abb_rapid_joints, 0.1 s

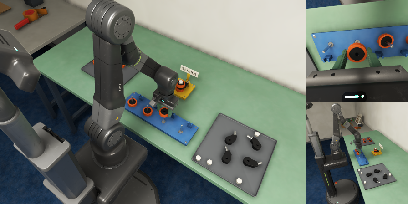R joints 7 21 121 0 39 -6, 342 -101 103, 0 0 -100, 1 100 0, 49. Torso joints 498. Base. Camera -233 -420 982, 52 35 -78, 57 -82 1
MoveAbsJ [7.1,20.7,120.5,-0.1,38.8,-6.3], vmax, fine, tool0;
g_MoveTo 48.7;
Set_torso [498.2];
Set_base [0.0,0.0,0.0];

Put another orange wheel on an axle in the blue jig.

MoveAbsJ [7.2,21.2,120.6,0.0,38.3,-6.3], vmax, fine, tool0;
g_MoveTo 36.4;
Set_base [0.0,0.2,0.0];
